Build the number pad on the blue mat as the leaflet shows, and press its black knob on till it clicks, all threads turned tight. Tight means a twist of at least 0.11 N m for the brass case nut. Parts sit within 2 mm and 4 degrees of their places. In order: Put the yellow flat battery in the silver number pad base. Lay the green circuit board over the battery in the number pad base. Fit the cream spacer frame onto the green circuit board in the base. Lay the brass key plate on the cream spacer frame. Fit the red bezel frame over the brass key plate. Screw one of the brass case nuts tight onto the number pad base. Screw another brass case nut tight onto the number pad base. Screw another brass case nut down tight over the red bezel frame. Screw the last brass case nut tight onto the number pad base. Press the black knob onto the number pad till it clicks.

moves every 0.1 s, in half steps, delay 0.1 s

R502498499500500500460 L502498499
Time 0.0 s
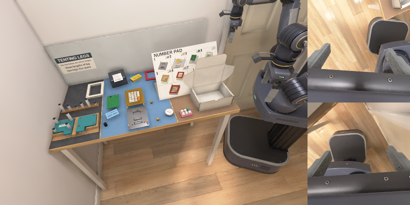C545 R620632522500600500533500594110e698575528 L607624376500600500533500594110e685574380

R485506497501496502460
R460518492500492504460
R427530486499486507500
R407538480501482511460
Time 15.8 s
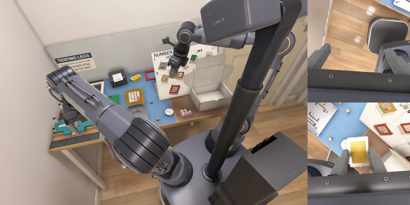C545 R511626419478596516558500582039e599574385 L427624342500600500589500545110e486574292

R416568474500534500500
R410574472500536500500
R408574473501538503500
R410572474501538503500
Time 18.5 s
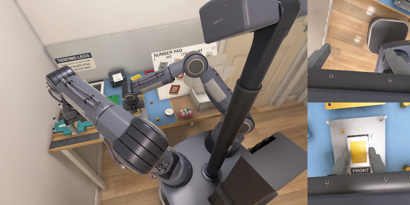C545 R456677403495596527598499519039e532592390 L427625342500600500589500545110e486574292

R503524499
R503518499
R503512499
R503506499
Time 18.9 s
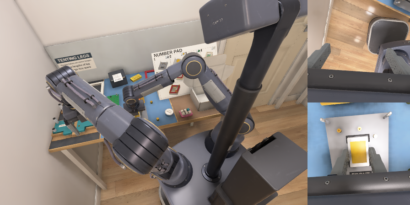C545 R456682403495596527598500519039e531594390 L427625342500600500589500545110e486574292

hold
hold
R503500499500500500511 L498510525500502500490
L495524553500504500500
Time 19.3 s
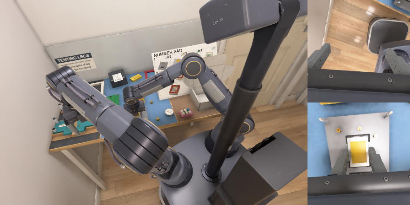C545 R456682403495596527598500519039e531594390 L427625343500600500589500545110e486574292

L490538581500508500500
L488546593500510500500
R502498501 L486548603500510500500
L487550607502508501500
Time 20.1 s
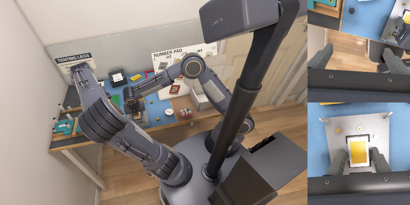C545 R456682403495596527598499519050e531594390 L421644382501600500594499534100e460577312

R524424504497500501500e539474509 L486548603501510503500
R549424510494500500500 L487550606502510501500
R581444521490500499500 L486548605502508501500
R607468528486500497500 L486548603502508501500
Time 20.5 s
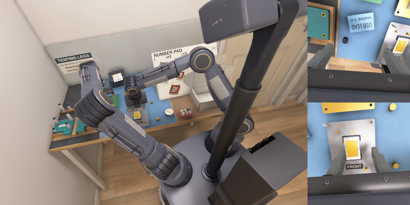C545 R462667405495597525598500519050e539588391 L417654403501600500596500527100e448584329

R621480530484500497500 L485550607502510501500
R623482529485500495500 L486550603500510500500
R621482528485500495500 L487550588499508502500
R621482528482500496500 L489552570501506503500
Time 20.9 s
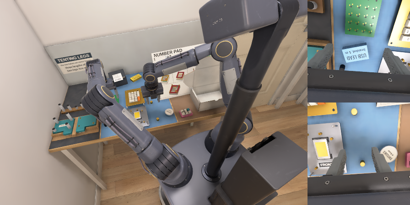C545 R486663411497599515598500519050e559580396 L414665425501600499598499521100e441596349

R617482529482500496500 L493550540
R609482526484500497500 L497546516502502501500
R592486521489500496500 L499528502
R569490515492500497500
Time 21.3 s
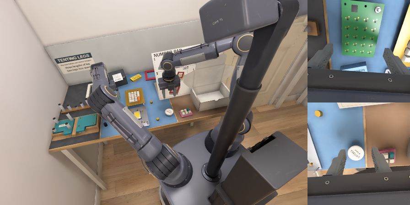C545 R509659417499600503598501519050e580577396 L413675432500600500598500519100e440604359

R535494508
R514498503 L501498498
hold
hold
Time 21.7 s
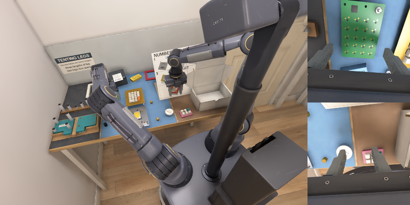C545 R515659418499600501598500520050e587576394 L413675433500600500598500519100e439604360

R503498499498500499500
L503498499
hold
L505496497
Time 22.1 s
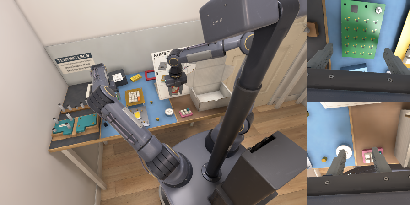C545 R516659418500600500598500519050e586576394 L413676433500600500598500519100e439604360

hold
hold
hold
L503520499
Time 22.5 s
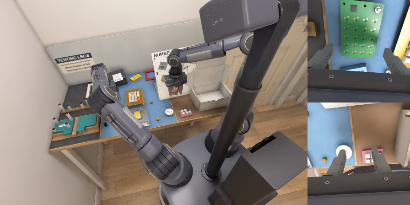C545 R515659418500600500598500519050e586576394 L413675432500600500598500519100e439604359

L503540497
L501546496
L501534496e487514502
L501518498
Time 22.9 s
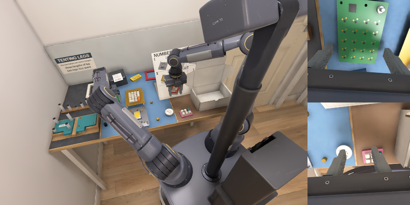C545 R515659418500600500598500519050e586576394 L413683432500600500598500519100e439605360

L503504499
hold
L503498499500500500475
hold
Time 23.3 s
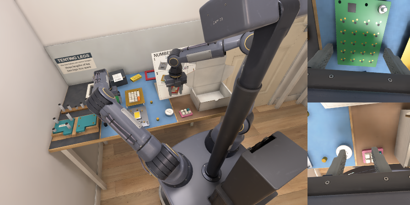C545 R515659418500600500598500519050e586576394 L413684432500600500598500519100e437606360

hold
hold
hold
hold
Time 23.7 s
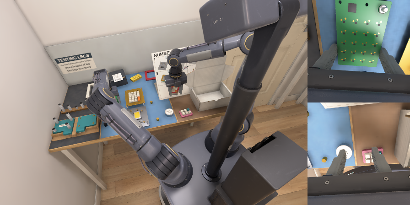C545 R515659418500600500598500519050e586576394 L413684432500600500598500519081e437607360

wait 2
L501470498500500500490
L503442497
L515420488
L532424475
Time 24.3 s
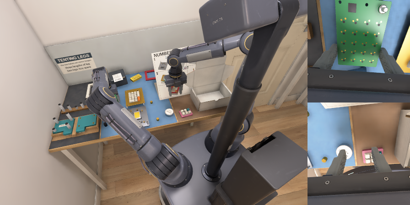C545 R515659418500600500598500519050e586576394 L413679432500600500598500519081e438605359

L556448453
L579480434500502500500
L591502423
L595506420
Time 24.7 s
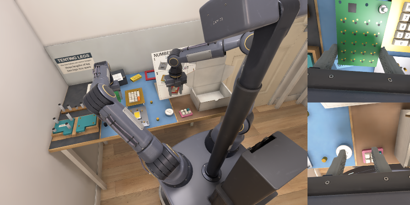C545 R515659418500600500598500519050e586576394 L423669424500600500598500518081e443594349

L591506423
L594506422
L589506425
L583504429
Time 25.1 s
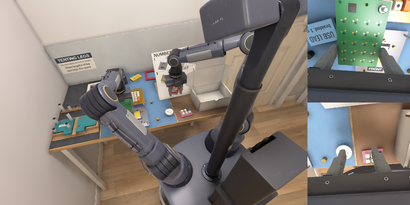C545 R515659418500600500598500519050e586576394 L442670408500600500598500518081e450584335

L568504443500500500500
L552502458
L529500476
hold
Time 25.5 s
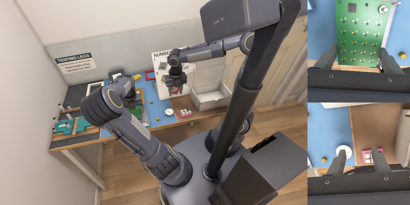C545 R516659418500600500598500519050e586576394 L456671396499600501598500518081e456579325

L501500498
hold
R501498498
hold
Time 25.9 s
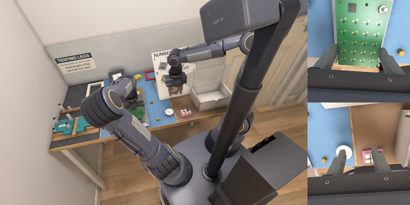C545 R515659418500600500598500519050e586576394 L457672395500600500598500518081e456578324

L501500498
L503516499
L505532497
L503538497
L503532497
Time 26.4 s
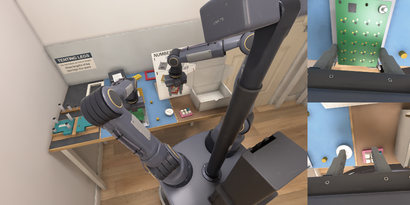C545 R515659418500600500598500519050e586576394 L458676395500600500598500518081e456579326

L501524498
L503516499
L501512498
L501510498
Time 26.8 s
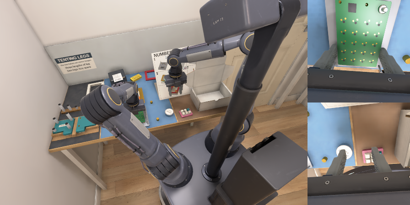C545 R515659418500600500598500519050e586576394 L458681395500600500598500518081e454580328

L501506498
hold
hold
R511500480 L503498499500500500511
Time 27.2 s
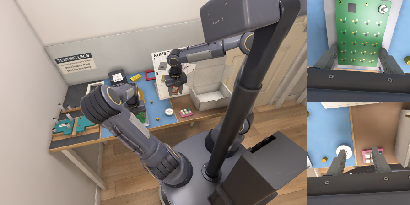C545 R515659418500600500598500519050e586576394 L458682394500600500598500518081e454580329

R522500461
R529498444
R534498438
R529500444 L500500500
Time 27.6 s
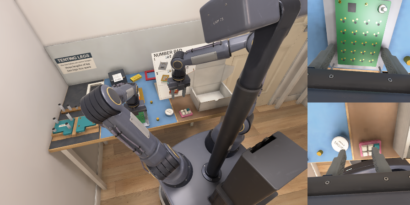C545 R520659410500600500598500520050e590575391 L458682394500600500598500518092e454580329

R523500457
R512500477
L501494498
L501470498
